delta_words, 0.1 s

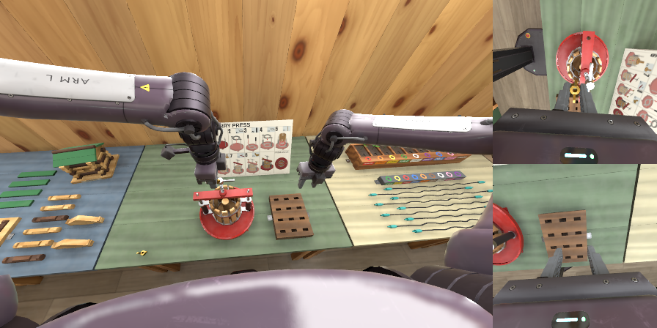R 238 557 334, 0 100 0, 100 0 8, 44. L -100 432 270, 0 100 -1, -3 1 100, 17. Base. Camera 778, 0 79 62, 100 0 0

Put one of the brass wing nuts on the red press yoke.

R right 0 tipaway 0 L right 45 up 20 away 18 ccw 12 close 17 B500500500
